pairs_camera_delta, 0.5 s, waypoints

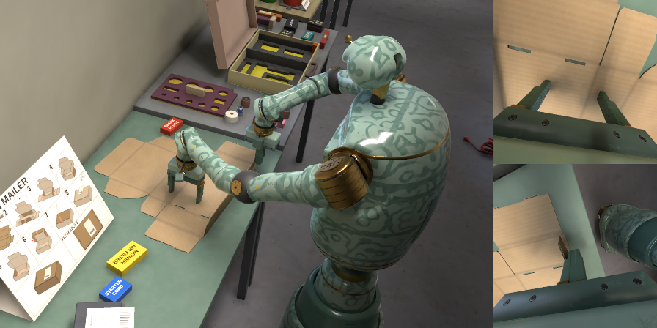R 44 -13 2090, -10 79 61, 90 34 -28, 0. L -198 97 1975, -11 79 60, -90 -33 27, 90. Base. Camera 2115, 11 -79 -61

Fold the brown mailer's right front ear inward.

R: position x=-69 y=+11 z=-25 rotation rx=+0.1 ry=+0.1 rz=-0.1 | L: position x=+0 y=+13 z=+7 rotation rx=-0.4 ry=+0.6 rz=+0.0 grip=+1
